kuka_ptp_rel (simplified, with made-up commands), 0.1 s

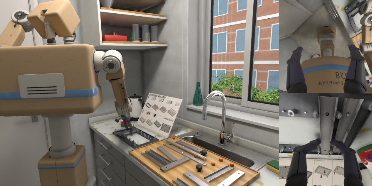R joints 23 7 -18 68 9 -82 -29, 458 -317 31, 14 -22 -97, 83 56 0, 23, tips 0 -20 145, 0 20 146. L joints 148 -6 -102 89 -70 57 -81, 284 14 504, 0 0 -100, 0 -100 0, 126, tips 0 75 146, 0 -74 147. Torso joints 659. Base. Camera -894 -419 552, 99 1 -17, 0 -100 -4

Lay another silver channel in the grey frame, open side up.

R: PTP_REL {A1 0.07, A2 -0.09, A3 0.07, A4 -0.66, A5 -0.07, A6 0.57, A7 0.03}
R: GRIP(9.0)
